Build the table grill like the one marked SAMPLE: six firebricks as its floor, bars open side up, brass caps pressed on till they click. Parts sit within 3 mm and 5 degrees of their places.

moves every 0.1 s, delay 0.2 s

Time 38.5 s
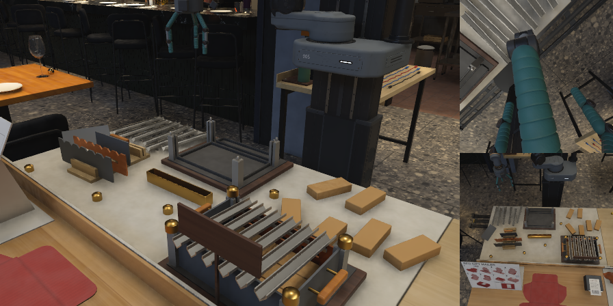C524 R464560609500600500424500566128e513454598

hold
R500502500
R500507500e500507500
R500513500e501514500
R500519500e500519500
R500524500e498521500
R500526500e498522500
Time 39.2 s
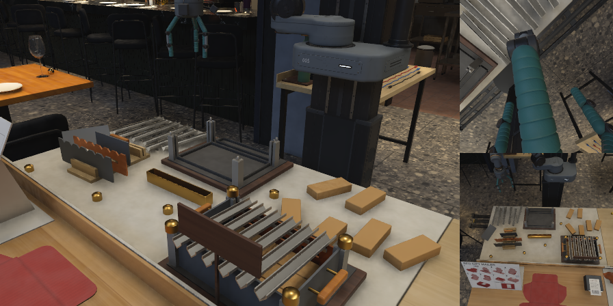C524 R464564609500600500424500566128e512457598

R500522500e500521500
R500521500e500521500
R500521500e500521500
R500520500e500521500
R500519500e501520500
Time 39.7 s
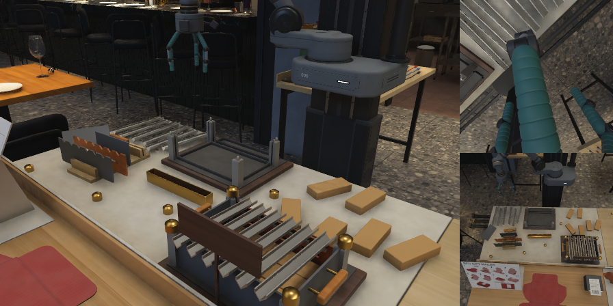C524 R464577609500600500424500566128e512469598

R500521500e500520500
R500520500e500520500
R500519500e501520500
R500519500e501520500
R500519500e500520500
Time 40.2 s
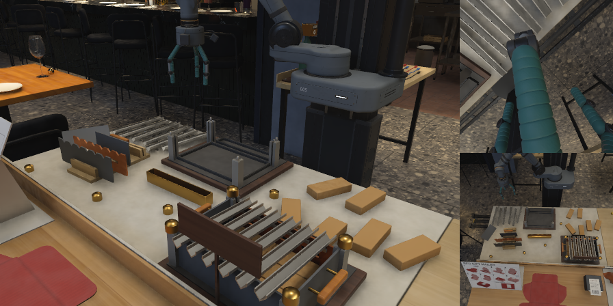C524 R464588609500600500425500566128e512480598

R500516500e502519499
R500510500e503514499
hold
hold
R500501500
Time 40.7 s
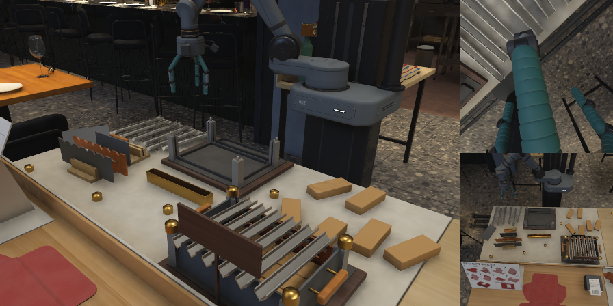C524 R464596609500600500425500566128e513491598

hold
hold
R503496493500499500460
R507492485500498500460
R512491471500497500460
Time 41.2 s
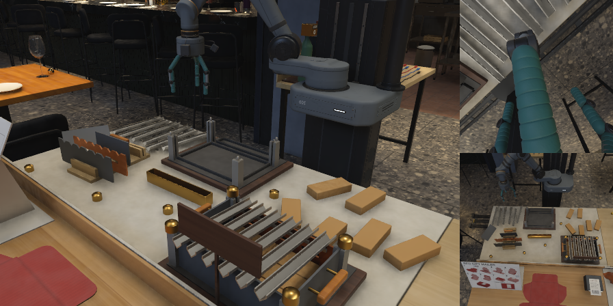C524 R464596609500600500424501565128e513491598

R517492460500496500460
R521494453500496500466
R522497451500495499500
R522498450500495499500
R521499450499495499500
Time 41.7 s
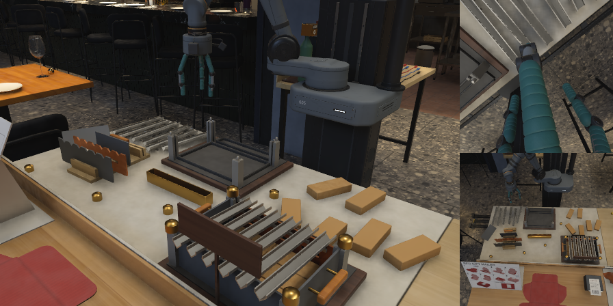C524 R473592589499600500420500560095e521485588

R521500450499495499500
R521501451499495499500
R522501451499495499500
R522502450499495500500
R521502450500495500500
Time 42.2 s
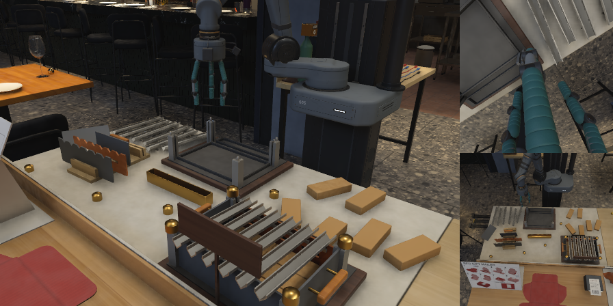C524 R485592562500600500415500552083e530482576

R521502451500495499500
R521503451499495499500
R522504450499495499500
R522504451499495499500
R521505451499495500500
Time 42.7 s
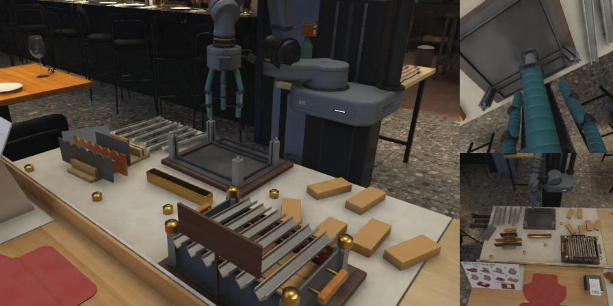C524 R498593535500600501410499544083e534481563

R521505451499494500500
R522505451499494499500
R522506451499495499500
R521507451499495500500
R521508451499495500500
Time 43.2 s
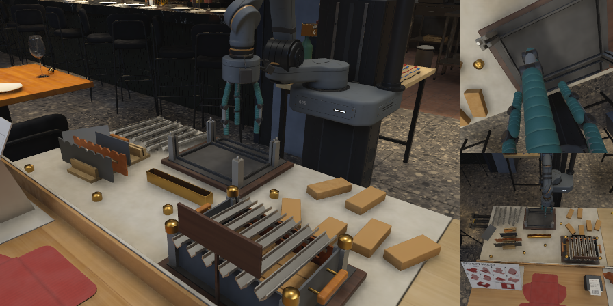C524 R510596508500600501406500535083e534482546

R522509451499495500500
R521510451499495500500e502510463
R521511451499495500500
R520512453499495500500
R520514453498495500500
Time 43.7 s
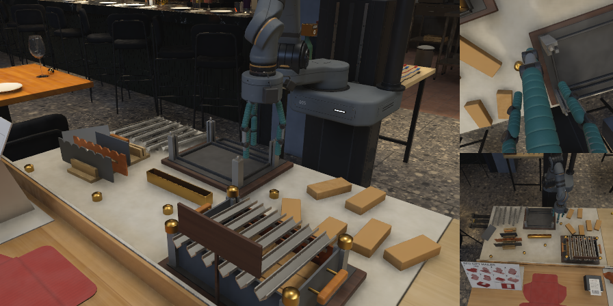C524 R522601481500600501403499526083e536486524

R520517454498496500500
R519520456499496500500
R515524464499496500500
R511525473499497500500
R505520484
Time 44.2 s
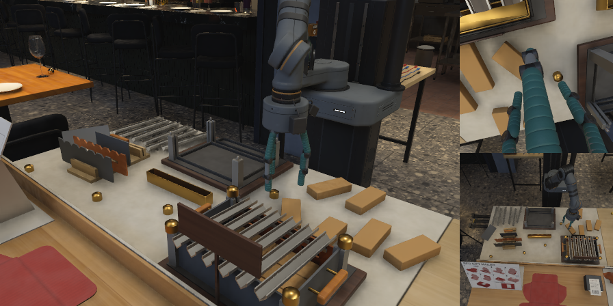C524 R534611456500600501401500517083e541495500

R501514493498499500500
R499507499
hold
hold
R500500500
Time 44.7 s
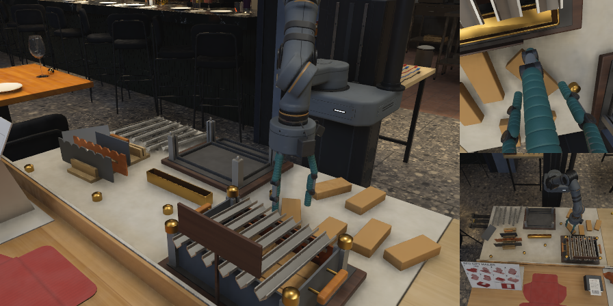C524 R536619450500600500401500515083e542502491

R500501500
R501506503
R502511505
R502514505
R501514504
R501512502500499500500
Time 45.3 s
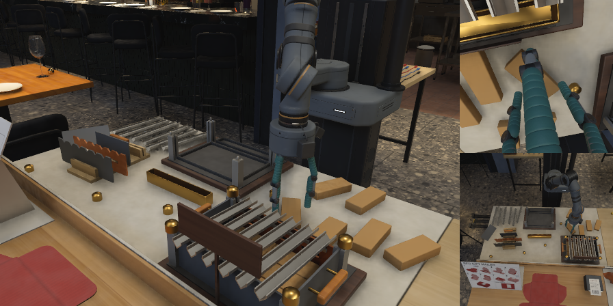C524 R536621452500600500401500515083e542503490

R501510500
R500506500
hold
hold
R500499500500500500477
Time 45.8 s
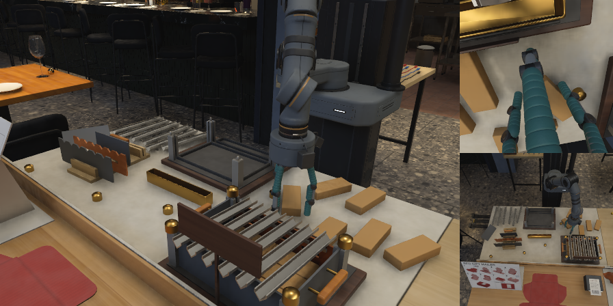C524 R537627453500600500401500514083e542506488

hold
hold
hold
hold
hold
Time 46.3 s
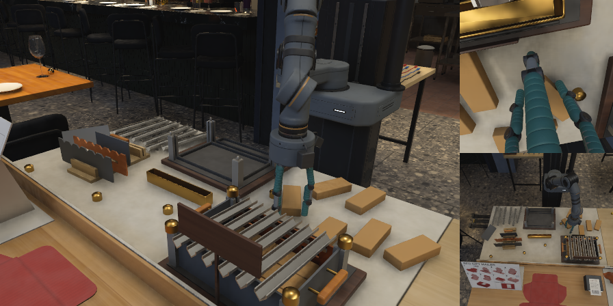C524 R537627453500600500401500514067e542506488

hold
hold
R500494500500500500523
R500487500500501500500
R499484503500507500500
R498486505500514500500
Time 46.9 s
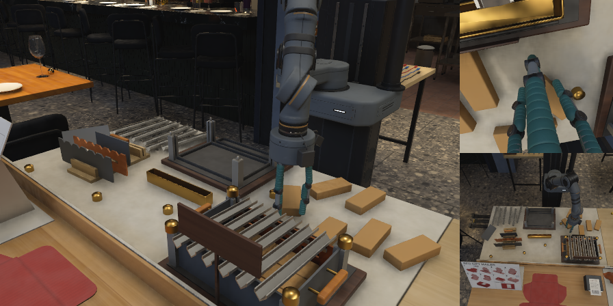C524 R537625452500600500401500514061e542505488

R498489508500520500500
R498491509500525500500
R497492510500527500500
R496494510500527500500
R496495510500526499500
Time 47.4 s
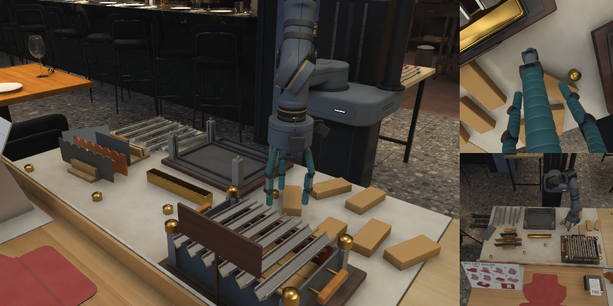C524 R536618456500600500412500548083e542500494

R497495509500526499500
R497495510501527500500
R497496510501527500500
R497497510500526500500
R497497510500526500500
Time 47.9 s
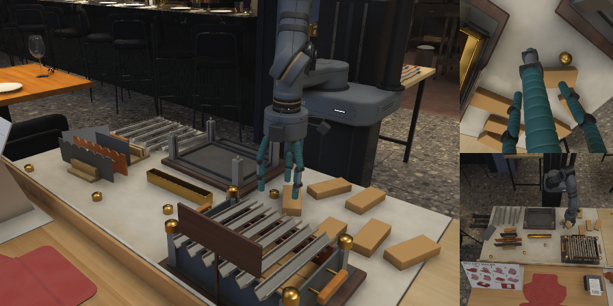C524 R534616462500600500447500585083e541496498

R497496510500527500500
R497496509500526500500
R497498508500523500500
R498498507500520500500
R499499505501514500500
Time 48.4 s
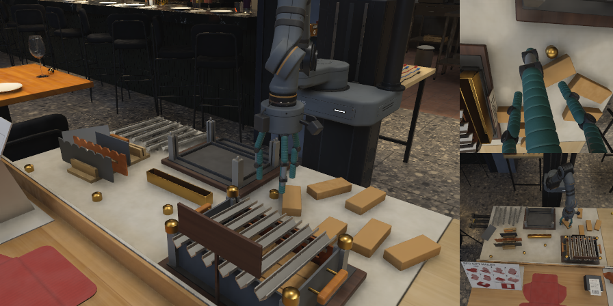C524 R532614467500600499495501600083e540493502

R499499503501508500500
hold
R500500501500501500500
hold
R500500500
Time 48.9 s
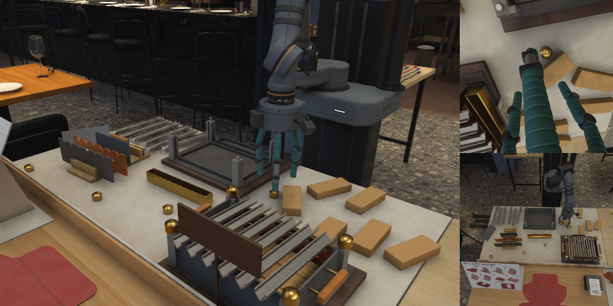C524 R531613469500600500514500599083e540492504

B500501500
B500510500
B500525500
B500539499
B500547499
B500546500
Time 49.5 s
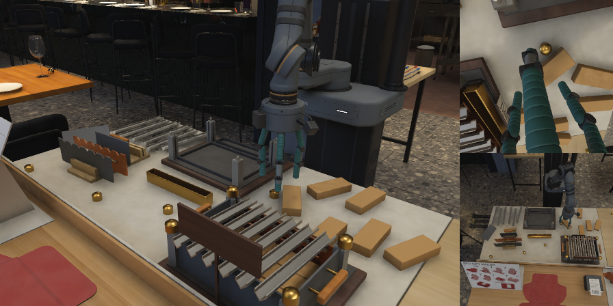C524 R534613466501600500514500599083e544492501

B500535500
B500518500
hold
hold
hold
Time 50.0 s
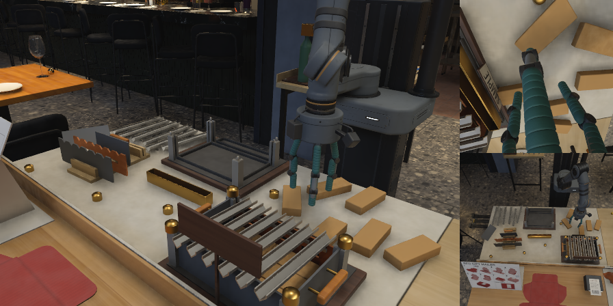C524 R551613452500600501514500599083e559492487

hold
hold
hold
hold
R500497501500503500500
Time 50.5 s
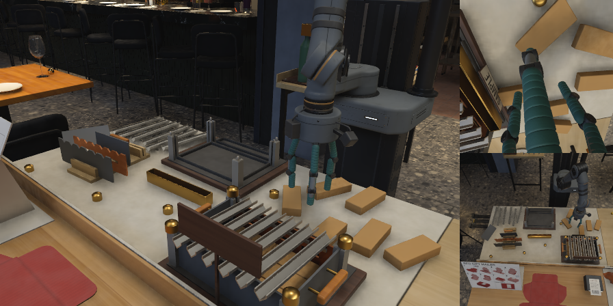C524 R550613453500600500514500599083e559492487

R499494503500508500500
R498493505500515500500
R498495507500520500500
R497497508500523500500
R497499509500525500500
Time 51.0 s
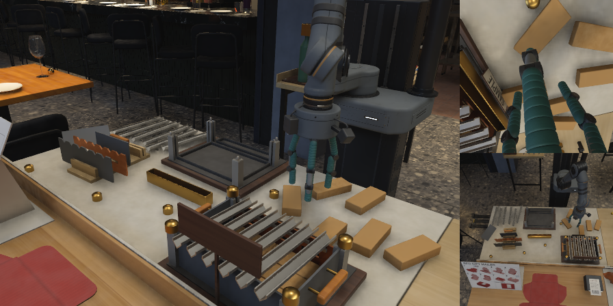C524 R549611454500600500527500596083e559491489

R497500509500525500500
R498501509500525500500
R498502509501525500500
R497502509501525500500
R497503508500524500500
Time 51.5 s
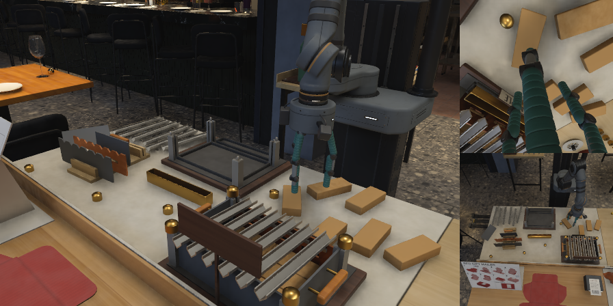C524 R548610459500600499568500574083e559489492

R497503509500524500500
R497504509500525500500
R498505509500525500500
R498506508500524500500
R497506508500524500500
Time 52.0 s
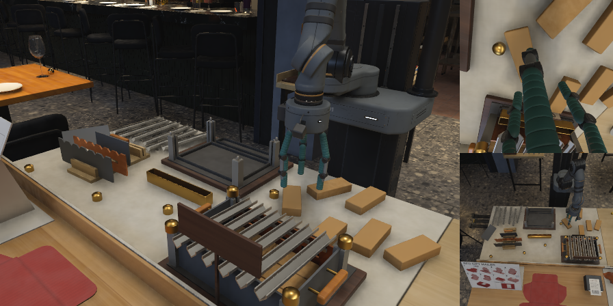C524 R546612464501600500594500534083e558489493

R498507508501521500500
R498508506501517500500
R499508504500511501500
R499507503500506501500
R500504501500503500500
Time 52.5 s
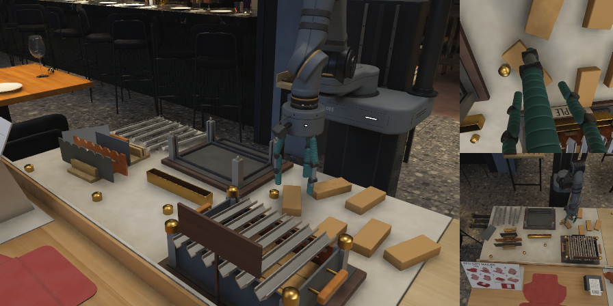C524 R545616468501600500600499492083e556489492

hold
hold
hold
R500506501
R500513501
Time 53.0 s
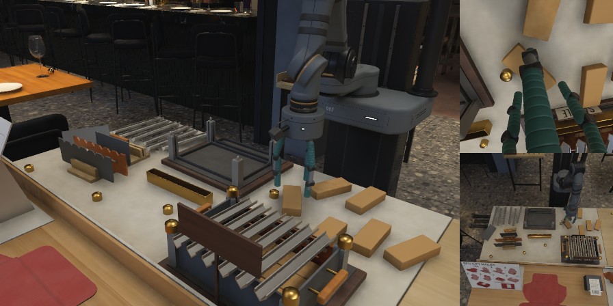C524 R545618468500600500599500486083e556490490

R500516501
R501516501499499500500
R501513501
R500510501
hold
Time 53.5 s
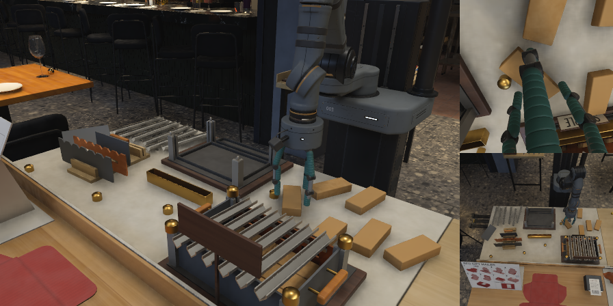C524 R545625469500600500599500487083e553494485

R500501500
hold
R500500500500500500477
hold
hold
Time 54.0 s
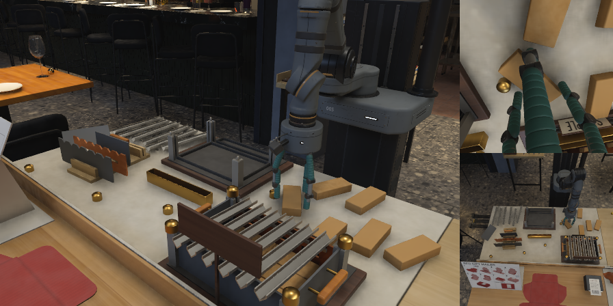C524 R545627469500600499599500487083e551496483

hold
hold
hold
hold
hold
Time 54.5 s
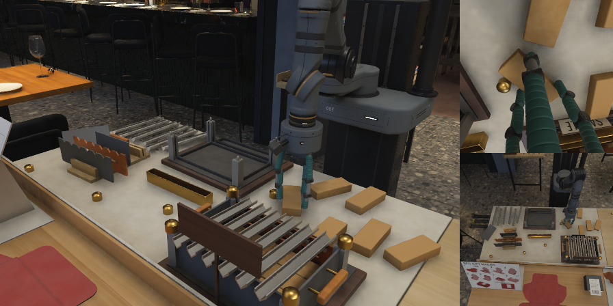C524 R545627469500600499599500487069e551496483

hold
hold
R500493500
R499484500
R494474505500496500500
R488466511500492500500
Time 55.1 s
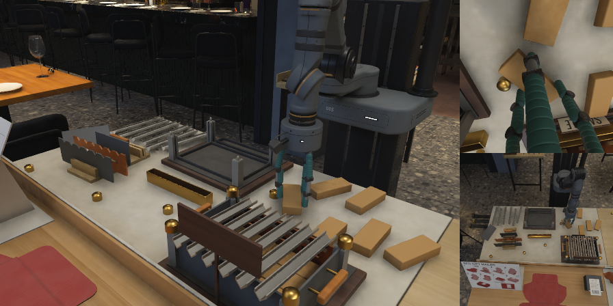C524 R545625469500600499599499487068e552495484

R480463517500488500490
R474464521501484501500
R470466525501481500500
R468468526501480500500e494492543
R467471527500480500500
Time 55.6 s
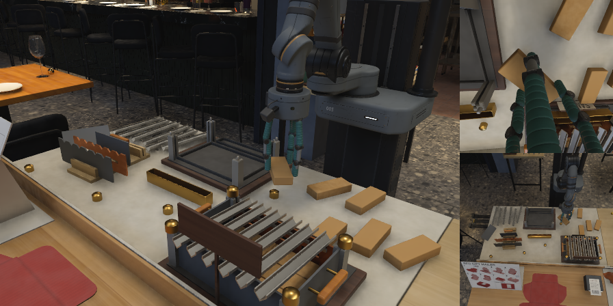C524 R535607477500600500600500509068e555486504

R466474529500479500500
R464477530500478500500
R463482530501477501500
R463493530501477501500
R465504529500477501500
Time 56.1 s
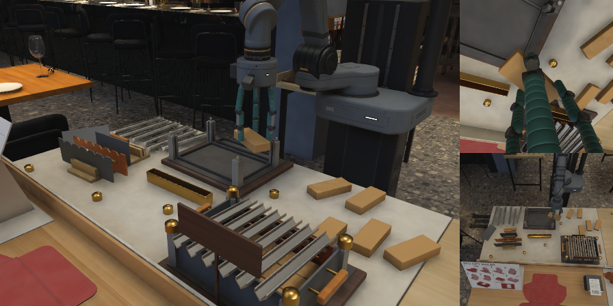C524 R516592492501600499588500548068e551483524

R472520523500482501500
R480533517500487501500
R490537509500493501500
R496533503500497501500
R500523500
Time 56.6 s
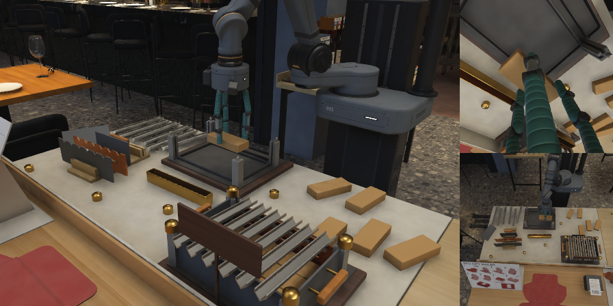C524 R501602505501600500567500575068e538486529

R501514499
R501506499
hold
hold
R501503498500500499500
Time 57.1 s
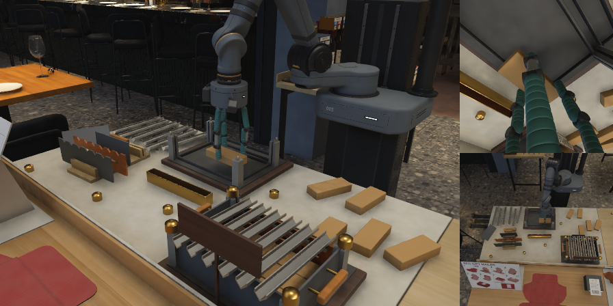C524 R501611505500600500566500575068e530490524

R502508496499499499500
R501512497
R501514499
R501514500
R500513500
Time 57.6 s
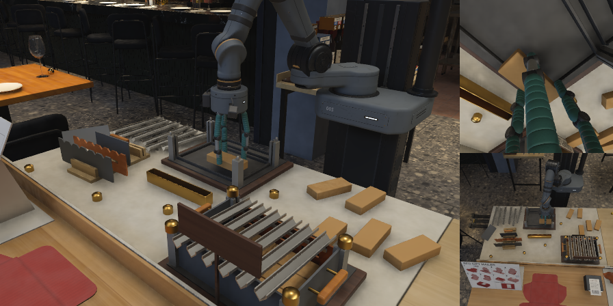C524 R501616504501600499565500576068e528492523

R500510500
R500507500
R500503500
hold
hold
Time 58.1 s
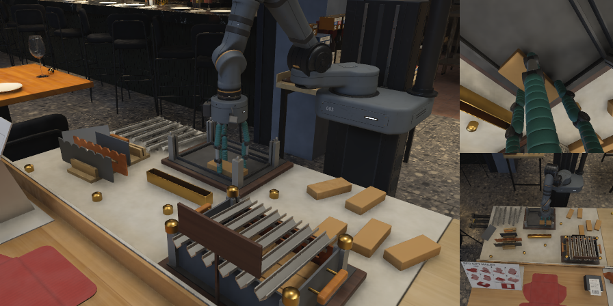C524 R501622504501600499565500576068e524495520

R500501500500500500510
hold
hold
hold
hold
hold
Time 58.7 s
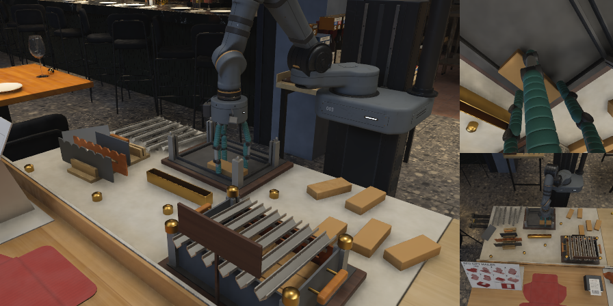C524 R501622504501600499565500576078e523496520

R500493500
R500484500500500500505
R503472499500499500500
R508463498500496500500
R520464495500491500500
R532471492501485499500
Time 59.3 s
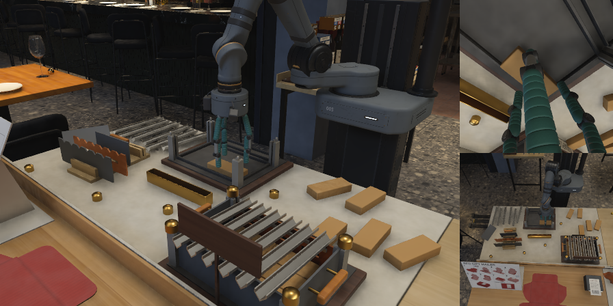C524 R502615504501600499565500576082e528492522

R542482489501480499500
R547491487501477500500
R549498487500476500500e525494503
R549502487500476499500e517497503
R549506488500477499500e513499500
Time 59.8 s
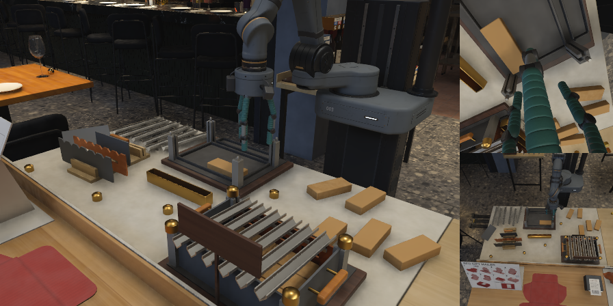C524 R519601499500600499539501592083e548483527

R549509487500477499500e509502496
R549512487500477498500e507504491
R548514488500477498500e508505485
R547517488500478498500e511506479
R545519489500479498500e514509476
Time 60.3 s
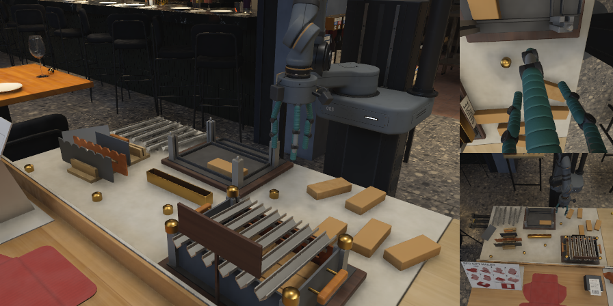C524 R546605493499600500496500600083e556483526

R538520491500482498500e514512478
R530519493499486498500
R519516496499492499500
R509511498500496499500
R504506499
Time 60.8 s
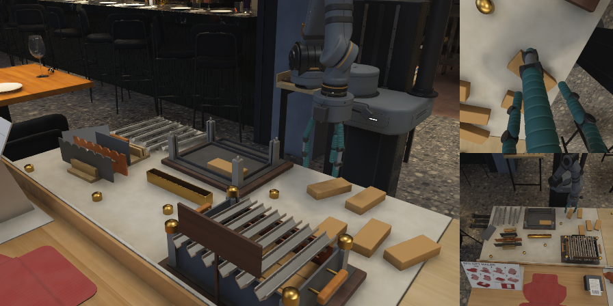C524 R567615488499600500461499592083e564488513

hold
hold
hold
R500506501
R499512501
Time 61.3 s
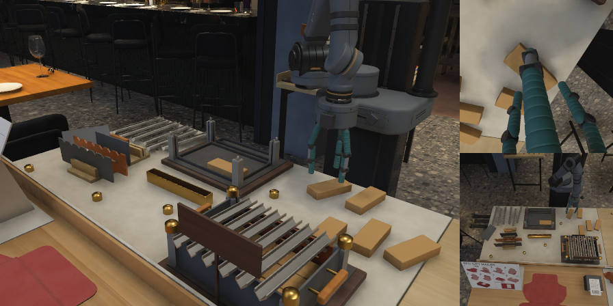C524 R570618487500600500458500591083e566490510

R499515501500499500500
R499515501
R500513502
R500509501
R500505500
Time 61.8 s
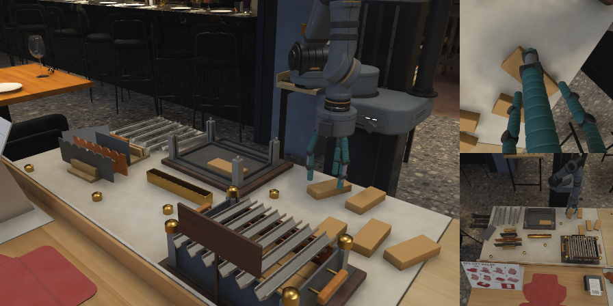C524 R569624487500600501457500590083e566493504

hold
hold
R500500500499500500477
hold
hold
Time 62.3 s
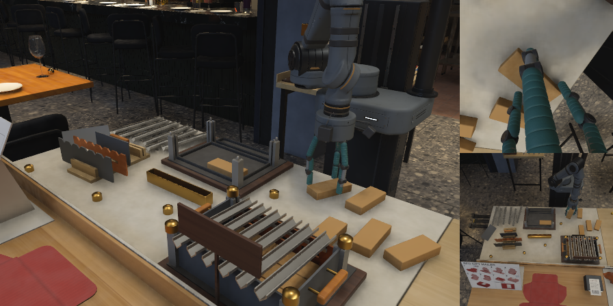C524 R569627488500600500457500590083e567495502

hold
hold
hold
hold
hold
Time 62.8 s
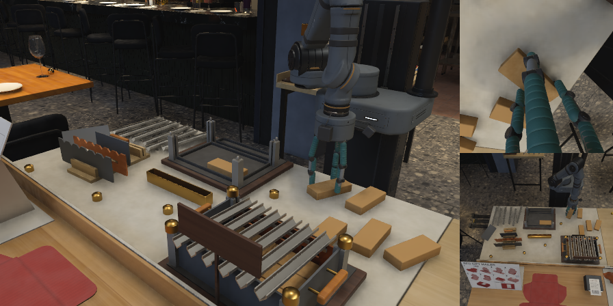C524 R569627488500600499457500590069e567495502

hold
hold
R498493501500501500500
R494485503500503500500e492490521
R484476507499509500500
R473470512498515501500
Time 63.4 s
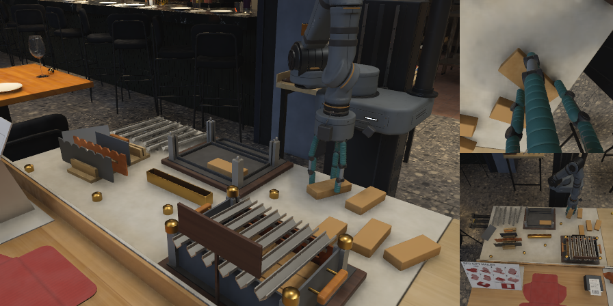C524 R569626488500600500458500591068e566495503

R465470516498519501500
R461473518498522502500
R459475519498523502500
R458477519498523502500e491497550
R456479519497524502500
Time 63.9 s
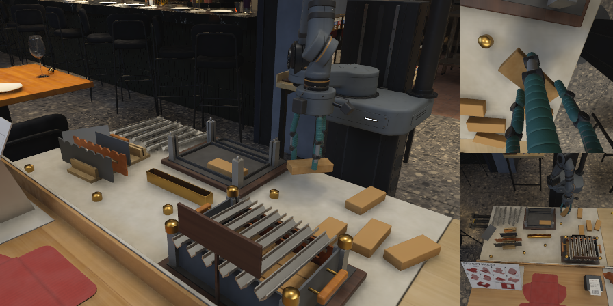C524 R554611494499600497485503599068e557486526

R456482521496525501500
R455486519496525501500e494500530
R455490519497525501500e493503523
R456497521496524501500
R458506519495523501500
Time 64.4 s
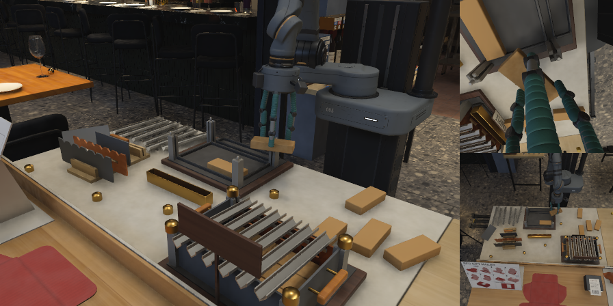C524 R530601505495600493531508595068e553485548

R467516514496518501500
R479522509498511501500
R490519505499506501500
R497513501
R500506500500500501500
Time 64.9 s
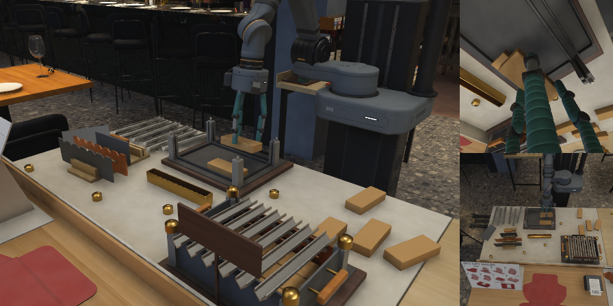C524 R511606514492599489563514576068e544489550

hold
hold
hold
R499504499
R499509499
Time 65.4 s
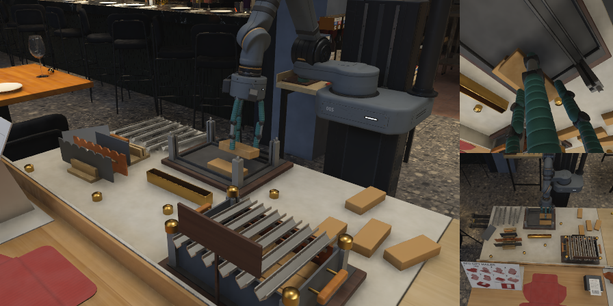C524 R510610514491599489564514575068e542490549

R500514500499500500500
R500516500
R500515500
R500513500
R501510500
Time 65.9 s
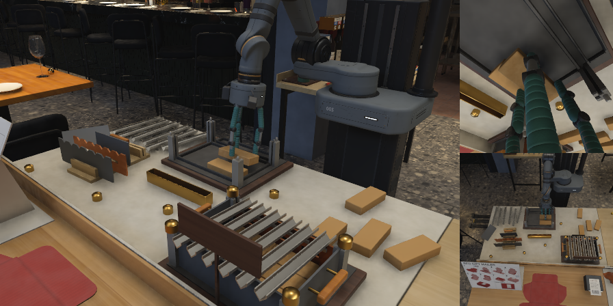C524 R510616514491599488565515575068e539493546

R501507500
hold
hold
hold
R500500500500500500510
